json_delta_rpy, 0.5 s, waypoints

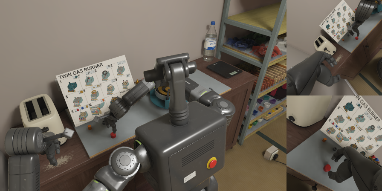R 416 127 76, 0 0 -100, 100 0 0, 38, tips 14 20 124, 24 73 125, 7 74 125, -10 40 66, -21 39 59. L 216 408 258, 0 0 -100, -97 26 0, 34, tips 15 -23 124, 23 -71 126, 6 -71 126, -10 -40 66, -22 -39 60. Base. Camera -366 374 847, 71 -40 -59, -53 -85 -5

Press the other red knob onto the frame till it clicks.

{"right": {"position": {"x": -0.5, "y": -0.7, "z": -20.8}, "rotation": {"roll": 0.1, "pitch": 0.5, "yaw": 0.0}, "thumb": {"thumb_x": 0.1, "thumb_y": -0.2, "thumb_z": 0.0}, "index": {"index_x": 0.0, "index_y": 0.1, "index_z": 0.0}, "middle": {"middle_x": 0.0, "middle_y": 0.1, "middle_z": 0.0}, "ring": {"ring_x": -0.1, "ring_y": -0.1, "ring_z": 0.0}, "little": {"little_x": 0.8, "little_y": 0.1, "little_z": -0.6}}, "left": {"position": {"x": -0.1, "y": 0.0, "z": 0.1}, "thumb": {"thumb_x": -0.2, "thumb_y": 0.7, "thumb_z": -0.1}, "ring": {"ring_x": 0.0, "ring_y": -0.1, "ring_z": -0.4}, "little": {"little_x": 0.2, "little_y": 0.0, "little_z": 0.0}}, "base": {"forward": 0.0, "left": -0.1, "turn_left": 0.0}}
